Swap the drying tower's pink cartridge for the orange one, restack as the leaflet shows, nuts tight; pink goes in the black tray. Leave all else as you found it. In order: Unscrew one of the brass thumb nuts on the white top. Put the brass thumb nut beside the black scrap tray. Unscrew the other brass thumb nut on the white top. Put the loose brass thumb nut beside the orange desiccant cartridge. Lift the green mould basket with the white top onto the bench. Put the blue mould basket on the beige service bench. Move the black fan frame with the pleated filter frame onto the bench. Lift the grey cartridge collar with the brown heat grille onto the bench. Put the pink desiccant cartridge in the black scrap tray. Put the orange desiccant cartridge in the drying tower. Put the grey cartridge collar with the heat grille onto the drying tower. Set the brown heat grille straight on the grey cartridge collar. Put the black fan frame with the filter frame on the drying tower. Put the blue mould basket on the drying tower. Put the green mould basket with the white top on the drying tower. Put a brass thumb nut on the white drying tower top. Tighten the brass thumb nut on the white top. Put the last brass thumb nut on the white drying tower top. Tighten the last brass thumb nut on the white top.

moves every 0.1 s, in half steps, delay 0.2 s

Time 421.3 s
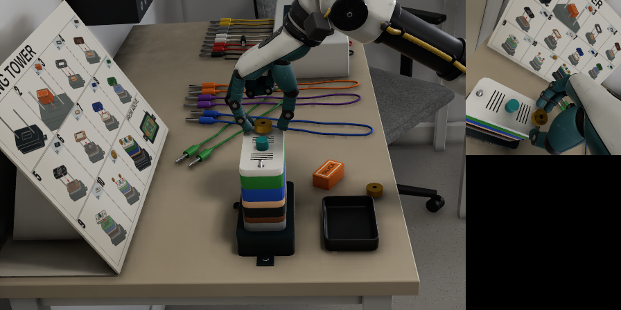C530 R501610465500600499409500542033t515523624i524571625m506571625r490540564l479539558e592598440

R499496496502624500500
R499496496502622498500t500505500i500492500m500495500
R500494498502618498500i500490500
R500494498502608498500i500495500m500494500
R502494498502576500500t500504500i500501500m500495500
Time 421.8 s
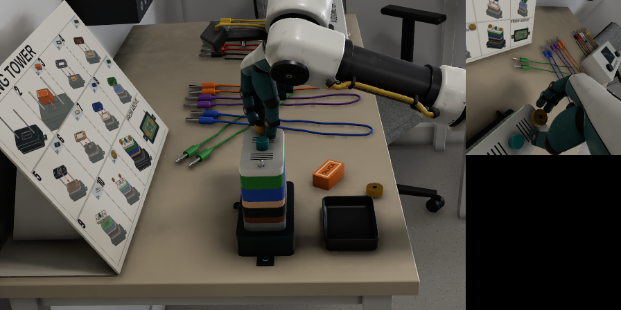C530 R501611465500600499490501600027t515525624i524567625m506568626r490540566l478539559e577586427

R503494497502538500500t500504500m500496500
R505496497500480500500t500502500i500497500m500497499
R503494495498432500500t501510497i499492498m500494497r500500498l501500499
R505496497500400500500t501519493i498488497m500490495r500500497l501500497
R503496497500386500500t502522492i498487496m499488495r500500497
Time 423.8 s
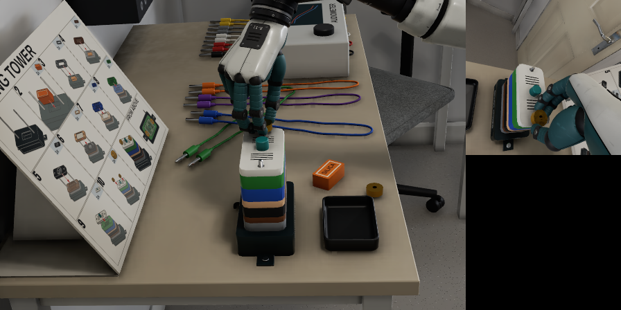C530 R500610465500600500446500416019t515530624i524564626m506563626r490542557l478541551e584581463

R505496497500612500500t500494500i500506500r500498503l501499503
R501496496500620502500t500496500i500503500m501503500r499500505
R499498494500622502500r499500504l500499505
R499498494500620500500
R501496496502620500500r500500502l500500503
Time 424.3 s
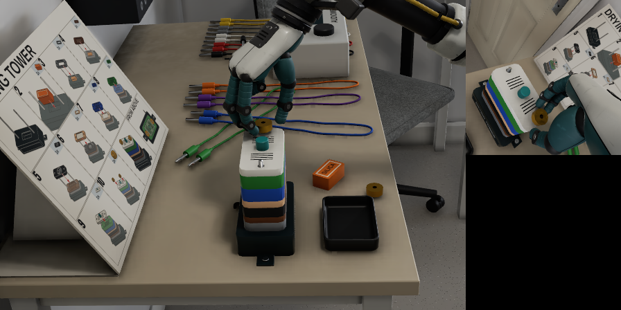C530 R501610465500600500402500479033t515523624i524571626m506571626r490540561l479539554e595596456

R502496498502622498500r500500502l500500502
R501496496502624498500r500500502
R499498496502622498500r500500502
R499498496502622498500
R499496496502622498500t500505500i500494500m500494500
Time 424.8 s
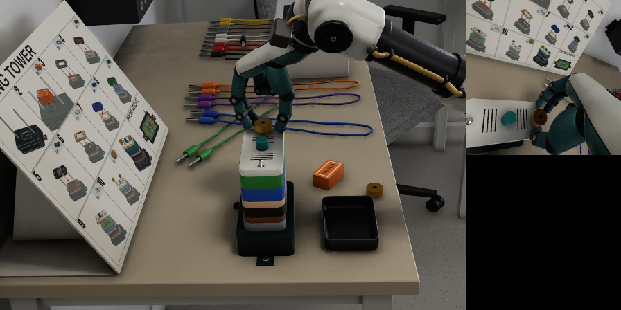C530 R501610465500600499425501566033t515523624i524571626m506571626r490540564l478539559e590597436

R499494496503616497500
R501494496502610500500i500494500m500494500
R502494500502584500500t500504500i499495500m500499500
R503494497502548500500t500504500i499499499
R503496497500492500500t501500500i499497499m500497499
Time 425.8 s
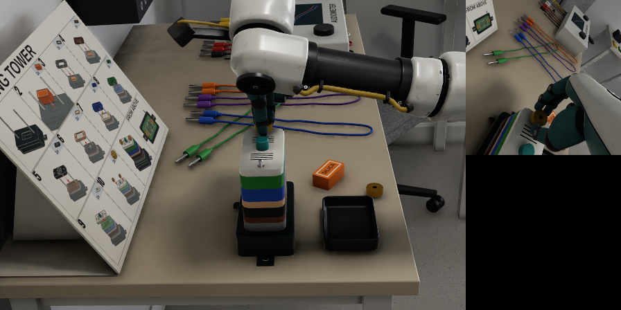C530 R501610465500600500491500600018t516531624i524564626m506564625r490540563l479540557e580589428

R503496497500376502500t501520493l500500498
R504496499500374502500i498486495r500500497l500500498
R504496499500378500500
R504496499500378500500r500501497l500501498
R503496497498378500500
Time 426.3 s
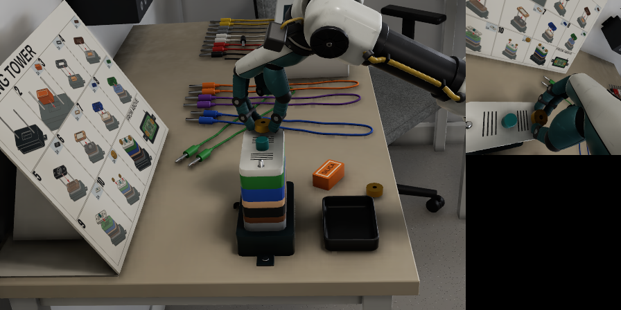C530 R501610465500600500410500543017t515531624i524564625m506564625r490540559l479540554e593598444

R504496499498380500500
R504496499498378500500i497488496r500501499l500501499
R502496500498380500500
R502494500498390500500
R502494498498430500500m499489496r499501499
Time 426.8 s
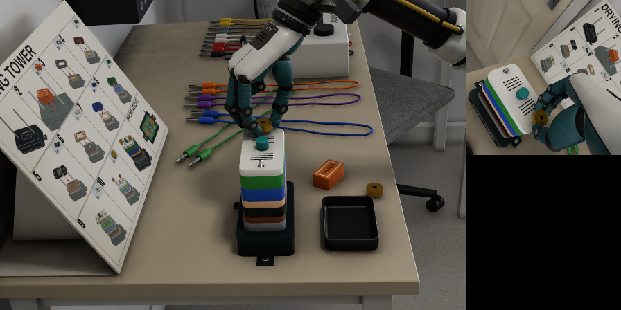C530 R501611465500600501411501454017t514531624i524563625m506564625r490541557l478541552e593591461

R503494497498470500500
Rt502518494i498489497m500491497r499502499
Rt502516495i499491497m500493497l500500499
Rt502515495m500493497
R502496498500498500500t501507498i499496499m500496499r500499500
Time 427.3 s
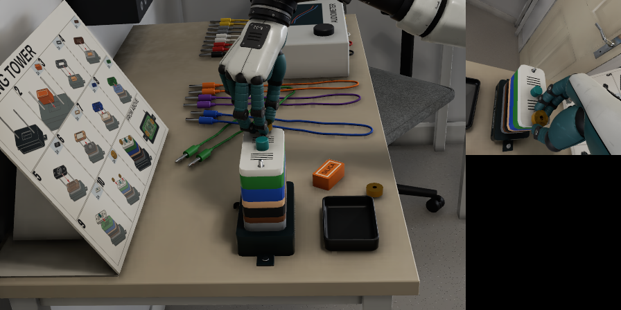C530 R501610465500600500446500416018t514531624i524563625m506564625r490543556l478542551e584582464

R502496498500492500500t500499500i499500500m500499500l500500501
R502496498500516500500t500498500i499502500m500502500
R504496499502562500500t500497500i500504500m500504500
R504498499502600500500t500495500i500507500m500507500r500499502l501500501
R505496497500616500500t501495500i500507500r500499506l501498503
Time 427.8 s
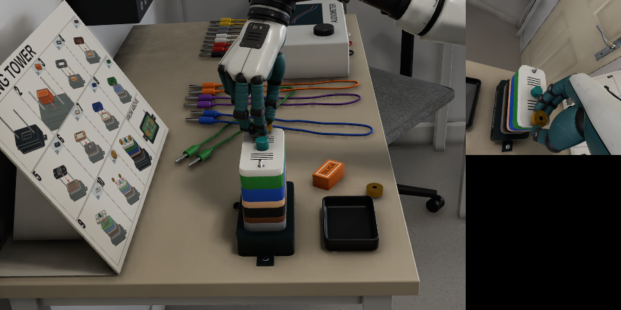C530 R500610465500600500445500417021t514528624i523564625m506564626r490542556l477542551e584582463

R503496493498620500500i500504500r500499506l501499503
R501496494500618502500i500501500r500499503l501498505
R499496494502620500500i500499500m501500500r500500502
R499496496502620500500r500501503l501499504
R499498496502624500500t500500501r500501503l500500502
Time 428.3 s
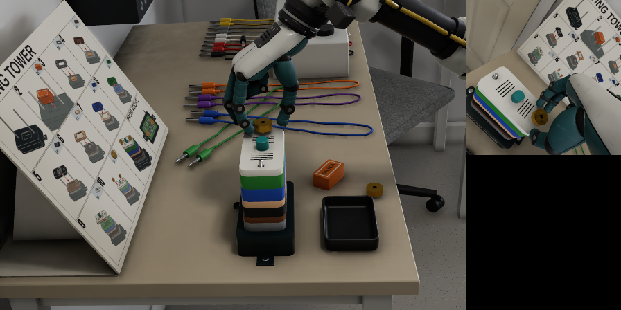C530 R501610465500600499400500504034t515523624i524572625m506571626r490540562l478539556e595598450

R501498496502622500500r500500502l500500502
R501496496502624498500
R501496496502624498500r500499501
R499496496502622498500t500506500i500495500m500494500
R499496496502614498500
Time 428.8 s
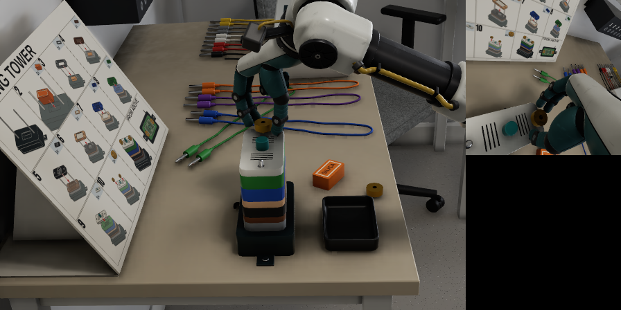C530 R501610465499600499444500583033t515523625i523571625m507571626r490541565l478539559e587595432

R500494498502604500500t500506500i500495500m500494500
R502494498502574500500t500505500i500495500m500498500
R503494497500532500500t500504499i500498500m500498499
R503496497498476500500t501509497i499497498m499495497r500500498l501501498
R503496497498428500500t502513496i499494498m499492497r500500497
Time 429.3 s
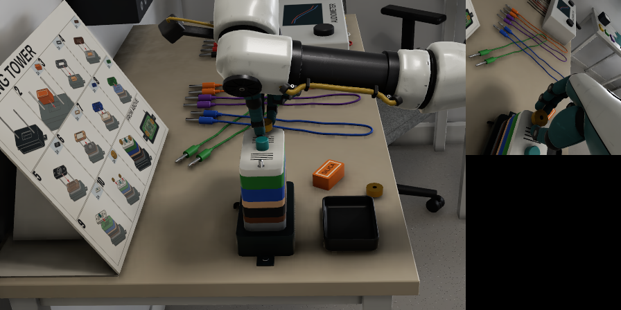C530 R500610465500600500530500595021t515529625i524565626m507566626r490540566l478539560e571578427

R505496497500398500500t502513496i499494498r500500497l501500497
R506494499500386502500t500510497m500494498r500500497l501500497
R504496499500380502500t499511497i499493498m500493498r500500497
R504496499500376502500t499513496i499492498m500493497r500500497l500500498
R504496499502376500500t499515495i499491498m500492497r500500497l500500498
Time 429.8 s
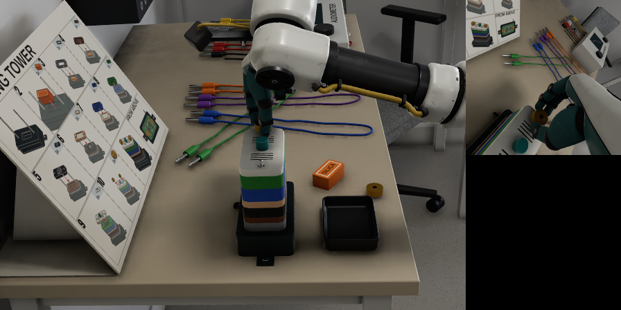C530 R501610465500600499465501594018t517531624i523565625m506564625r490540562l479540556e585593430

R502496500500376500500l500500498
R502496500500376500500r500501497l500501498
R502496500498380500500
R502496500498380500500
R502496500498380500500t498515495r500501499l500501499
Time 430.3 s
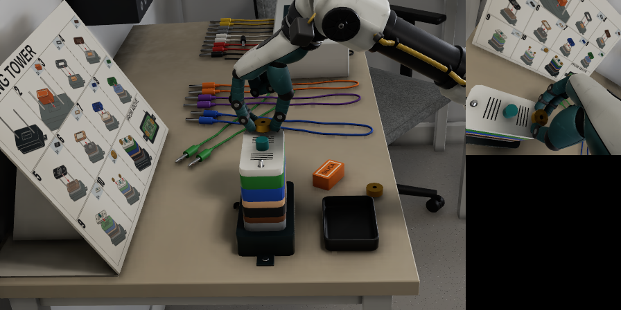C530 R501610465501600501401500517017t516531624i524564625m506564625r490541558l479540553e595597451

R502496500498378500500
R502496500498380500500
R502494500498400500500t500508498i499496499m500496499
R502494498498436500500t501501500i500499500m500499500
R502494498498488498500t501498500i500502500m500502500
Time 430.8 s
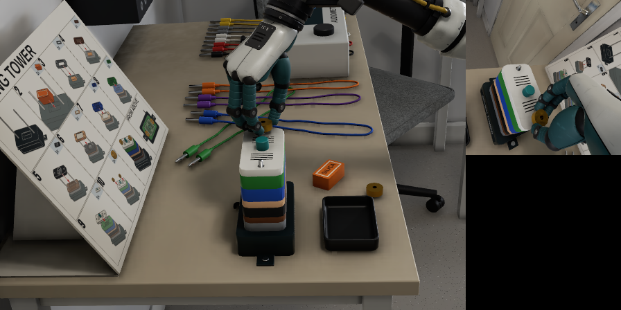C530 R501611465500600501433500426018t515531624i524564625m506564625r490542556l478541551e586584464

R503496497500550498500t500497500i500504500m500504500
R504496499500592500500t499495500i500507500m500507500r500499502l500499501
R505498497500614500500t499495500m500505500r500500504
R503496495500620502500i500503500r500499503l501498505
R501496494500620500500r500499506l500500504
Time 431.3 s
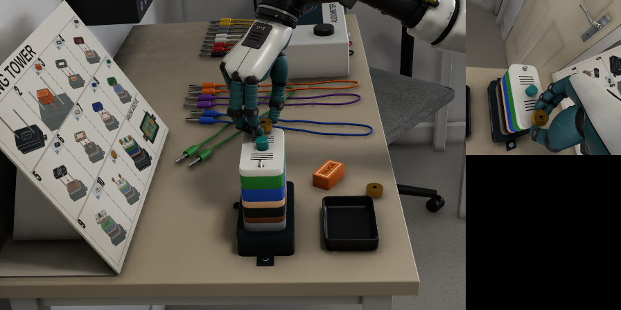C530 R501610465500600500418500443029t516526624i524569625m506569625r490541558l478541552e593590462

R499496494500620500500l500499503
R499498496502620500500r500500504l500500502
R501500496502622500500
R501498496502624498500r500500502l501500502
R501496496502624498500
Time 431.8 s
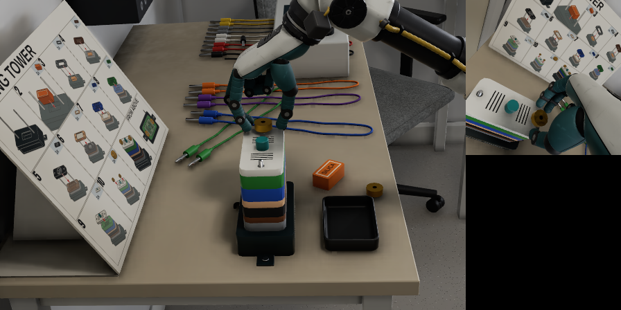C530 R501610465500600499405500530033t515523624i524571625m506571625r490540564l478539557e594598446

R499496496502624498500
R499496496502622498500t500505500i500495500m501495500l500500501
R500496498502616498500
R502494498502608498500t500505500i500495500m500495500
R503494497502580500500t500504500i500495500m500495500
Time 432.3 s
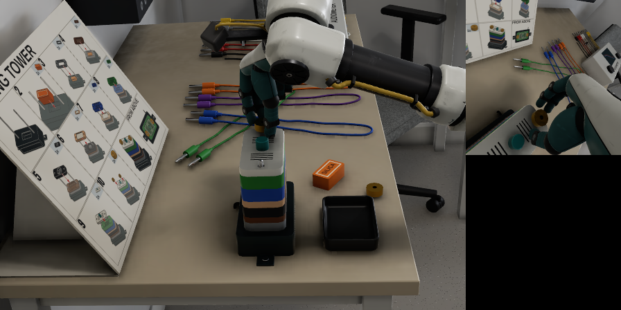C530 R500611465500600499488501599028t515525624i524569626m506568625r490540566l479539559e577586427

R503494497502542500500t500504500i500496500
R503496497500486500500t500504499i500498499m500498499r500500499
R503496497498436500500t501510497i499495498m499495497r500500497l500500498
R505498497498404500500t502516494i499493497m499492496
R505496497500388500500t501514495r500500497l501500497
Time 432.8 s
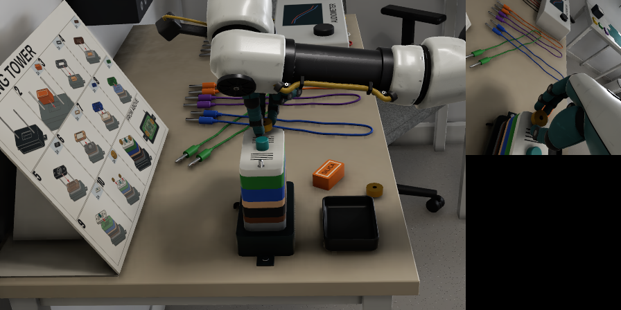C530 R500610465500600500529500596021t515529625i524564626m507565626r490540566l479539559e571578427

R504496499502380502500t500514496i499491498m500492498r500500497
R504496499500378502500t499513496m500492497l501501498
R504494499500378500500t499514496i498491498r500500497l500500498
R502496500500378500500l500500498
R502496500500378500500r500500497l500500498
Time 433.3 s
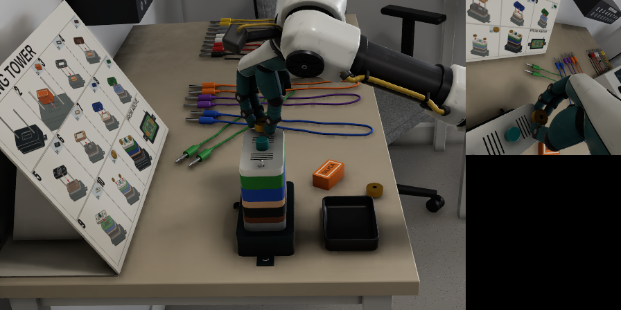C530 R501610465500600500433500574018t517531624i524564625m506564625r491540561l479540555e590597435

R504496499500380500500
R502496500498380500500t498515496m500493498r499501498l500501498
R502496500498378500500
R502496500498378500500
R502496500498380500500t499515495r500501499l500501499
